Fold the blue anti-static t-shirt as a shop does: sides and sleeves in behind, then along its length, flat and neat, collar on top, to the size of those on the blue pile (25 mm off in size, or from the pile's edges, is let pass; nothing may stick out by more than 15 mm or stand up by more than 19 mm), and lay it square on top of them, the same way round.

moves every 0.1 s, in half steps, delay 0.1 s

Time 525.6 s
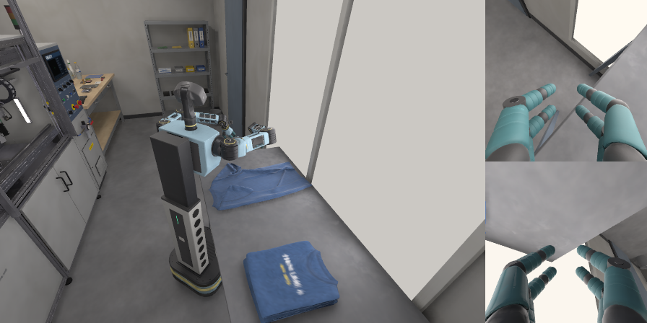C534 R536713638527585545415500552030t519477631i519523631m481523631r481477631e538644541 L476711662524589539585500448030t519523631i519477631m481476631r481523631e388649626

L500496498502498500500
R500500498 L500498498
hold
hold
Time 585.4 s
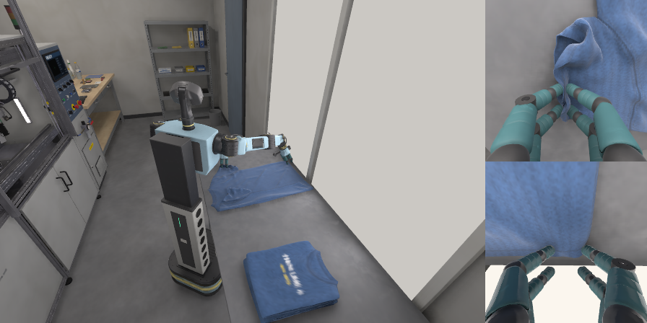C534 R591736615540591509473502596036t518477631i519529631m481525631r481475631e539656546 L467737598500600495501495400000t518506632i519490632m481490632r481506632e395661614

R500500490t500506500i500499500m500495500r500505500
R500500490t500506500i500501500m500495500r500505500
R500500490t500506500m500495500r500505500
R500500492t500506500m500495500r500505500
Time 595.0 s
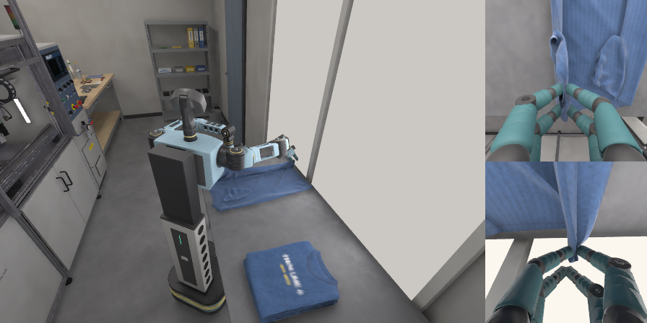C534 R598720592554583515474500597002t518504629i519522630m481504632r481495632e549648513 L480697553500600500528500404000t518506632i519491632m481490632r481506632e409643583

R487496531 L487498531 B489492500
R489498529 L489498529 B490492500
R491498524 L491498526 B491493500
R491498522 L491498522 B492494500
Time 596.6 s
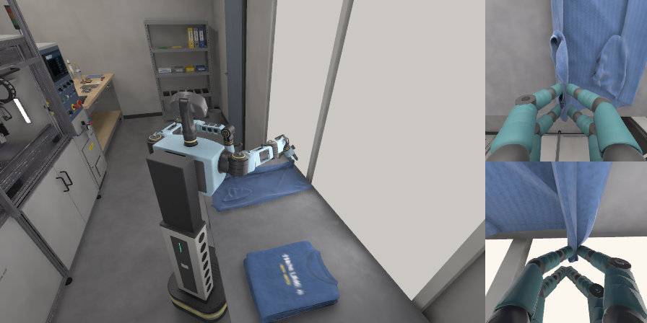C534 R597720592554583515474500596002t518504629i519522630m481504632r481495632e539654515 L479697553500600500528500404000t518506632i519491631m481490632r481506632e406643574

R498496494
hold
hold
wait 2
R496496492 L500500490500498498500
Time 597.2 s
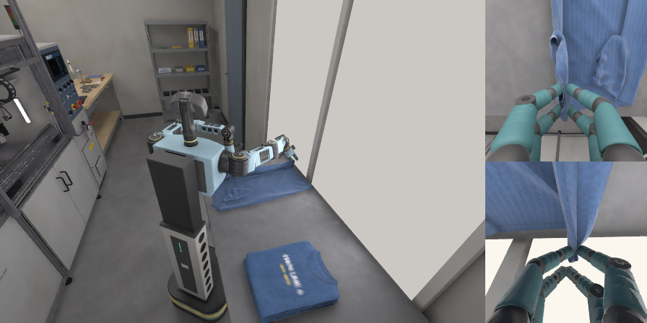C534 R597720592554583515474500596002t518504629i519522630m481504632r481495632e539654515 L479697553500600500528500404000t518506632i519491631m481490632r481506632e406643574

R497498488 L503500480
R499498484 L507500470502496496500
R501498482500500502500 L508502466502494496500
R501498480 L508504462502494496500
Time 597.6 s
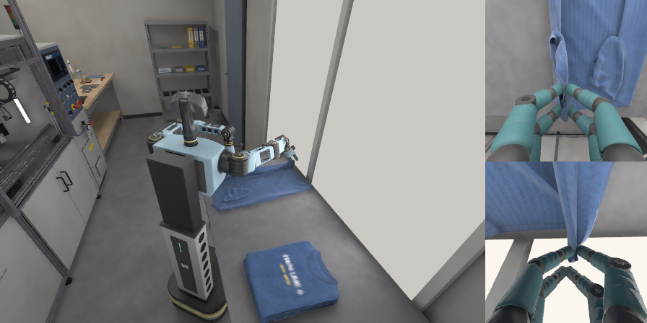C534 R597720591554583515474500596002t518504629i519522630m481504632r481495632e541653514 L480698551501600500529500404000t518506632i519491631m481490632r481506632e407643574

R501500480 L508506460500494496500
R501502480498500502500 L510508457502494496500
R501502480 L510510455502494494500
R503504478500500504500 L510512453502492494500
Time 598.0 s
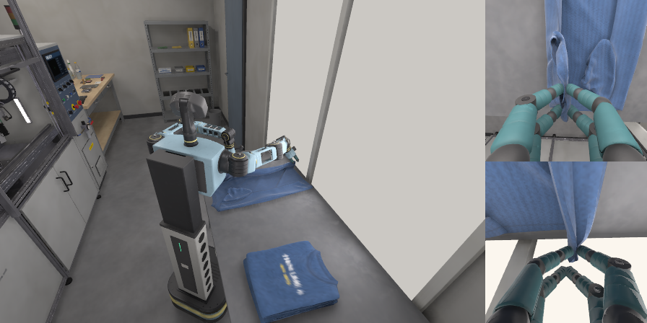C534 R598720588553583515474500596002t518504629i519522630m481504632r481495632e545652511 L482699544503600501533500406000t518506632i519491631m481490632r481506632e410644573

R503504478502500504500 L510516453502492494500
R503506478504500506500 L510520453502492496500
R503506478504500506500 L510524453504492496500
R503508478504500506500 L508526456504490496500
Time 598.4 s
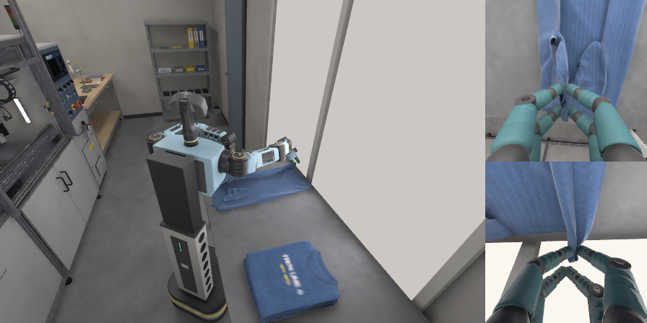C534 R599722585551584516473498596002t518504629i519522630m481504632r481495632e548651507 L484702536506600503537500407000t518506632i519491631m481490632r481506632e414645571

R501510480504500504500 L508528456504490496500
R501510482504500504500 L506530458504492496500
R503510482504500504500 L506530462504492494500
R501510484502500506500 L506530466506492496500
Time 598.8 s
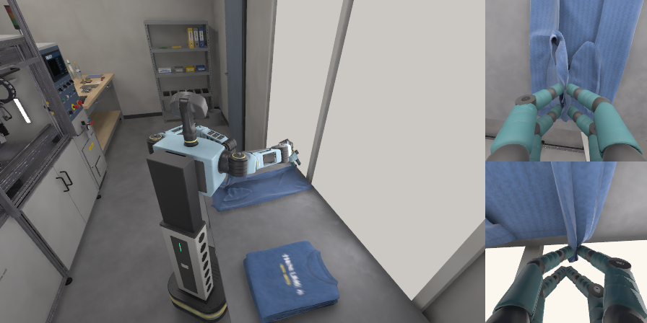C534 R600724582549585518473495596002t518504629i519522630m481504632r481495632e551651503 L487707529508600506542502409000t518506632i519491632m481490632r481506632e419647568

R501510484502500506500 L506530468506492496500
R501510486 L505530472506494496500
R501508488502500504500 L503528474504494496500
R499506488 L501526478504494496500
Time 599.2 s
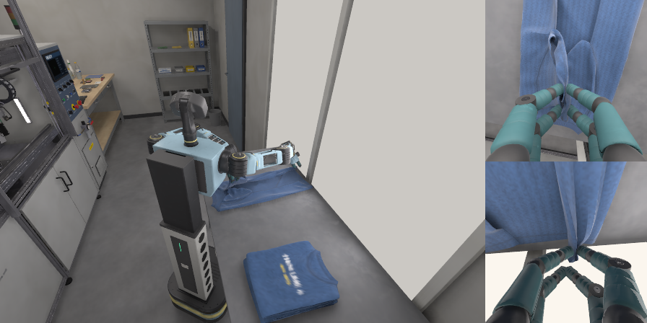C534 R601726580546587519474493596002t518504629i519522630m481504632r481495632e553652500 L488712523510599510546504411000t518506632i519491632m481490632r481506632e423650566

R500506490502500502500 L501522482
L499514488502498498500
hold
hold
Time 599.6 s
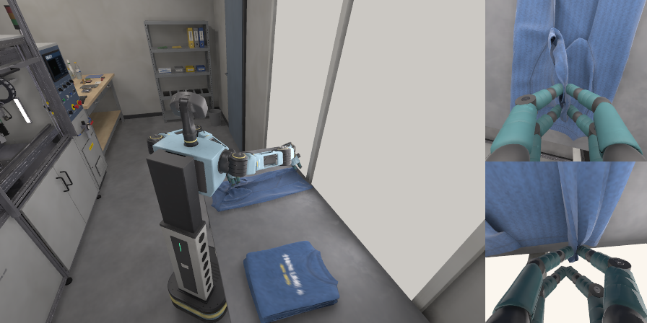C534 R601728578545587520474491596002t518504629i519522630m481504632r481495632e554652499 L489716520511599512549505413000t518506632i519491632m481490632r481506632e426652564

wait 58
Li500541468
hold
hold
hold
hold
hold
hold
hold
hold
hold
hold
hold
hold
hold
hold
hold
hold
hold
hold
hold
hold
hold
hold
hold
hold
hold
hold
hold
hold
R498498496 L498504496502498500500
R498500496500500502500 L500510492502496500500
R498502494502500502500 L500516490502496500500
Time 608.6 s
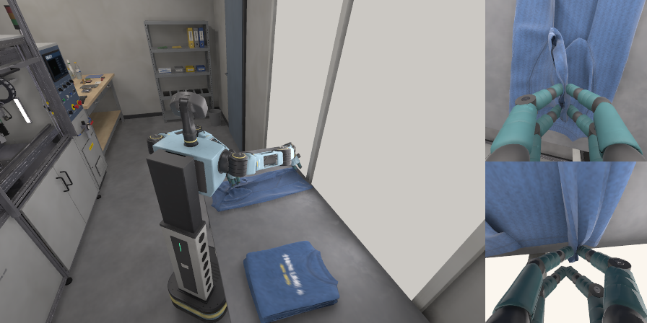C534 R601728578545587520474491596002t518504629i519522630m481504632r481495632e554652499 L489717520511599512549505413000t518506632i519491631m481490632r481506632e426652563

R498504494502500504500 L500520490502496498500
R498504494 L499522488504496498500
R500506494502500504500 L499524488504496496500
R500506494 L499526486504494498500
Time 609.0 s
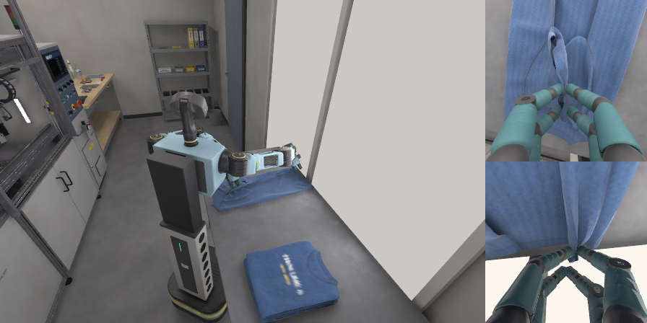C534 R602729577543588521474490596002t518504629i519522630m481504632r481495632e554653498 L489720518512598514551506414000t518506632i519491631m481490632r481506632e428653562

R500506494502500504500 L501528488
R498506494502500504500 L501528488502496498500
R498508492 L499528488502496498500
R498508492504500502500 L499528488502496498500
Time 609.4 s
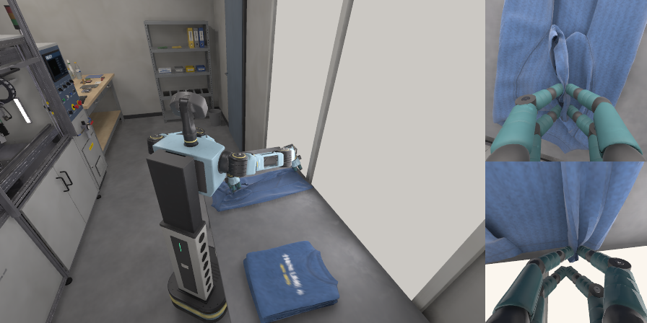C534 R602730577541588522474488596002t518504629i519522630m481504632r481495632e554654497 L490725516512598516553507416000t518506632i519491631m481490632r481506632e430655560

R498508494504500502500 L499528488502496500500
R500508494504500502500 L500526490
R500508494502500502500 L500524492502496498500
R498506494502500502500 L498520494502498498500
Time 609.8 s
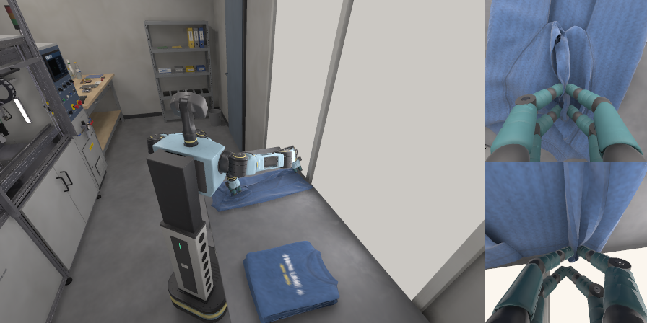C534 R602732576540588524474486596002t518504628i519522630m481504632r481495632e555654496 L490730515512598517555508417000t518506632i519491631m481490632r481506632e431658558

R498504496502500502500 L500516494502498498500
L498510496
R498500498
hold
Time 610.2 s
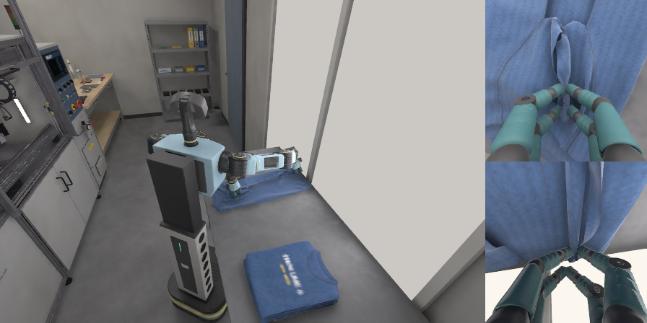C534 R602734575539589525474484595002t518504628i519522630m481504632r481495632e555655495 L490733514513597518556508418000t518506632i519491631m481490632r481506632e432659556

hold
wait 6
R496498498496500498500t501520485i500463480m500462468r500538468 Lt501471480i500540470m500542468r500461468
R496498500492500498500t501507493i500473488m500476482r500525482 L498500498498500500500t500484489i500527483m500529482r500474482
R496496500488500497500t500486501i500490498m500502496r500499496 L500500498496500500500t500505497i500502496m500504495r500500496
